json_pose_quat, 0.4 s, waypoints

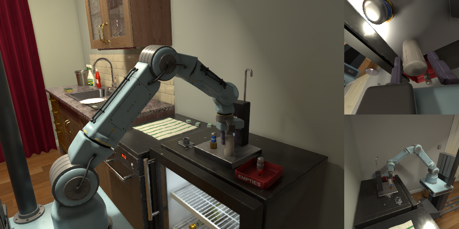R 635 -29 92, 0 -1 -100, 93 -36 0, 51. Base. Camera -49 -628 474, 56 78 -28, 80 -59 -4
{"arm": {"position": [0.635, -0.029, 0.092], "rotation": [0.001, 0.824, 0.566, -0.004], "gripper": 0.051}, "base": [0.000, 0.000, 0.000]}

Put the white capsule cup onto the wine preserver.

{"arm": {"position": [0.638, -0.030, 0.082], "rotation": [0.001, 0.825, 0.566, -0.003]}}
